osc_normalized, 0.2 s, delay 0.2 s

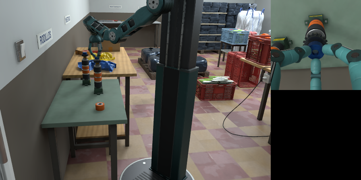R 42 -567 284, 0 -2 -100, 96 29 0, 20, tips 0 -18 151, 19 11 153, -13 8 150. Base. Camera 1015 725 636, -68 -64 -36, -69 73 2

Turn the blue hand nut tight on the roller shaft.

[0.001, -0.002, 0.034, -0.003, 0.000, 0.205, 0.54, 0.000, 0.000, 0.000, -0.008, -0.003, -0.001, -0.012, 0.005, 0.002, 0.000, 0.000, 0.000]
